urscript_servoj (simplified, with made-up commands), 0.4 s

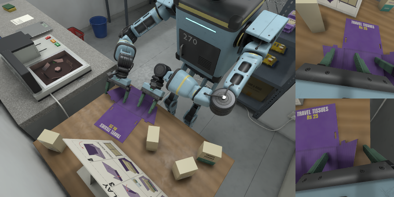R joints 61 33 -54 102 -145 78 34, 563 -165 901, 52 12 -85, 30 -95 5, 110. L joints 84 13 -91 103 -157 96 98, 511 17 925, 70 12 -71, 18 -98 0, 60. Torso joints 478. Base. Camera 864 370 1644, -45 -42 -79, -72 70 3
right: servoj([1.0660, 0.5835, -0.9352, 1.7823, -2.5351, 1.3551, 0.5946])
right: rq_move(1)
left: servoj([1.4647, 0.2289, -1.5955, 1.7906, -2.7441, 1.6773, 1.7182])
left: rq_move(117)
set_torso([0.478])
set_base([0.000, 0.000, 0.0000])

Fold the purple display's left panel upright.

right: servoj([1.0667, 0.5784, -0.9451, 1.7747, -2.5476, 1.3613, 0.5952])
right: rq_move(0)
left: servoj([1.5214, 0.1930, -1.6778, 1.8009, -2.6862, 1.8517, 2.0302])
set_base([0.000, 0.000, 0.0001])
